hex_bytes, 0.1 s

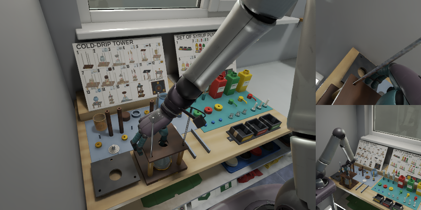R 3 457 349, -3 100 2, -91 -2 -42, 64, tips 15 8 125, 24 86 125, 6 86 125, -10 40 65, -22 39 60. Base. Camera 1383, 4 63 78, 100 -6 0

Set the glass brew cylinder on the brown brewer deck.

7FE8037BD8008008005207FF7EA800800819801801813800800800800800800800800800800
